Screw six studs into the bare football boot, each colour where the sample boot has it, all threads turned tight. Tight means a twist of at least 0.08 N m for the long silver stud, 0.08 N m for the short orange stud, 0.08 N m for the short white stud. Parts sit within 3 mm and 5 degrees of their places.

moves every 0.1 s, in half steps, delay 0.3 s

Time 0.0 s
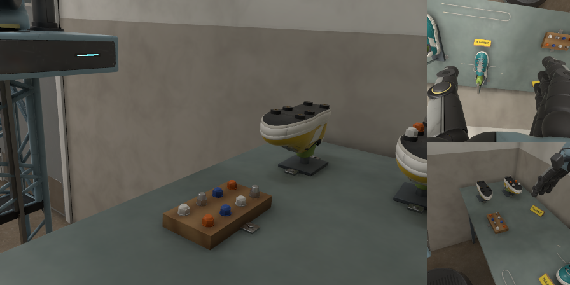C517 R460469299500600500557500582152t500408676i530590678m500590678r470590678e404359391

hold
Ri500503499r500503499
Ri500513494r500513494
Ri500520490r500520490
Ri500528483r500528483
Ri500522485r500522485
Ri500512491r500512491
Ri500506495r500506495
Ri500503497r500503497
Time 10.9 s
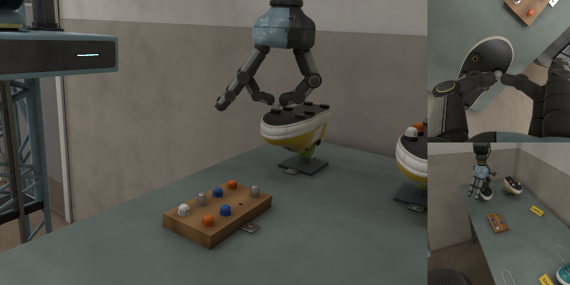C517 R533531420500600500401500516008t500482658i530604673m500513660r470604673e458381385

R499502498498600501500
R499500498498602501500
R498500497501602502500
R498500497500602500500
R498500497500602500500e501490553
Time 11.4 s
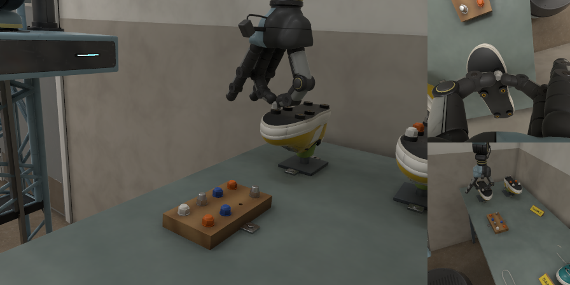C517 R533531421500600500455500589008t500482658i530608671m500513659r470602674e458376398

R496502498500600500500r500506497
R496502498501600502500
R496500498501602502500
R496500498500602500500r500500499
R496502498498600501500r500497502
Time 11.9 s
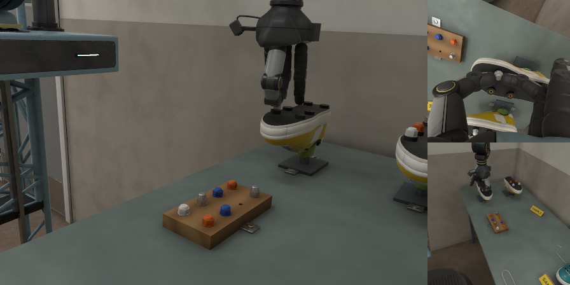C517 R533531421501600500546500589008t500483657i530608671m500514660r470603673e459374411

R496502498501600502500r500495503
R496502498501602502500t500503499r500494503
R496502498500602500500r500498501
R496502498498600501500r500498501
R496502498501600502500r500497501
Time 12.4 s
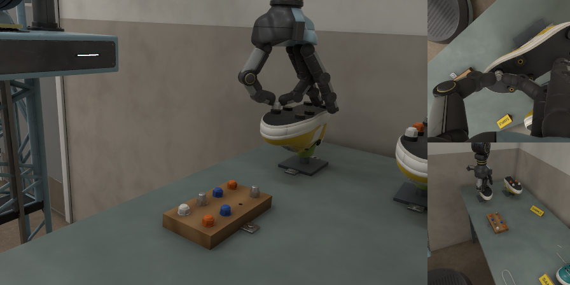C517 R533531421500600500599500515008t500484657i530608671m500515660r470605672e459373421

R496502498501602502500m500492496r500498501
R496502498501602502500r500498501
R497502500500600500500m500492496r500497501
R497502500500600500500
R497502500500602500500
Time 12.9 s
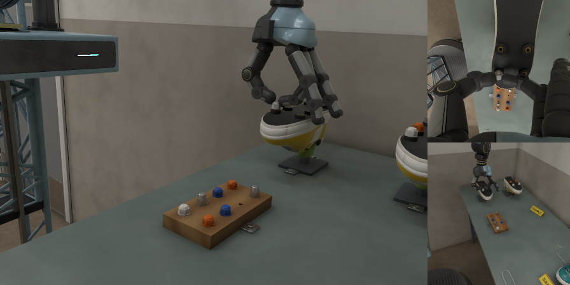C517 R533531421500600500570500429007t500484657i530608671m500515660r470599675e460373432

R497502500501602502500r500498500
R497502500501600502500
R497502500500600503500e505512555
R497502500498602501500
R497502500498602501500
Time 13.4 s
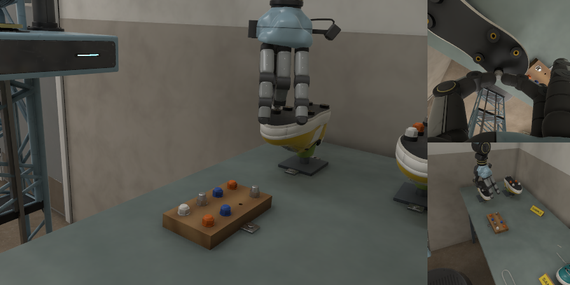C517 R533531420501600500483501401007t500483658i530608671m500514660r470595676e460374443

R497502500500600500500
R499502498500600500500
R499502498500600500500
R499502498501600502500
R499502498501578502500
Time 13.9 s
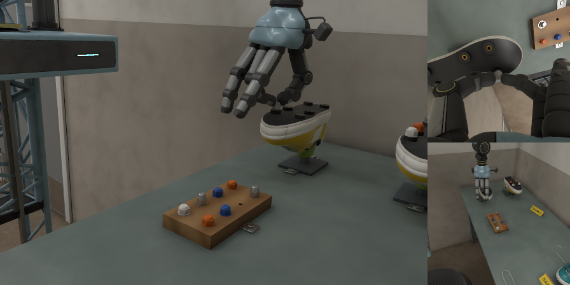C517 R533531421500600500407501464007t500483658i530608671m500513660r470594676e461379459

R498502497500538500500
hold
R498502497498500501500
hold
hold
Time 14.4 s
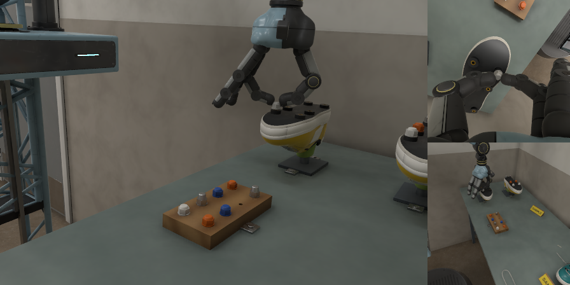C517 R533531421501600500404500527007t500483658i530608671m500513660r470594676e462382466

hold
R498500497t500502499m500497499
R498498497500494500500t500500501m500499500
R499496498500484500500t500499500m500501500
R499496498500470500500
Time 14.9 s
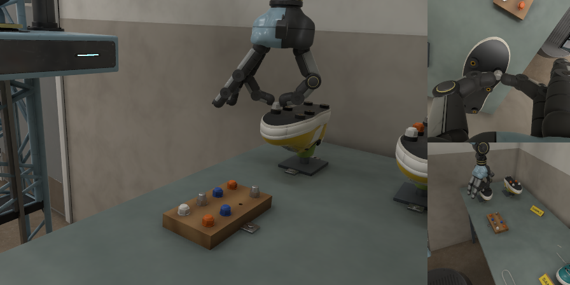C517 R533531421500600500404500528007t500483658i530608671m500513660r470594676e462382467

R500496500500442500500t500498499m500502500
R500496500500414500500m500503500r500502499
R500496500500402500500t500497500i500504497m500504500r500507497
R500498500500400500500t500499500i500508494r500514493
R500500500500400500500i500506495r500516491
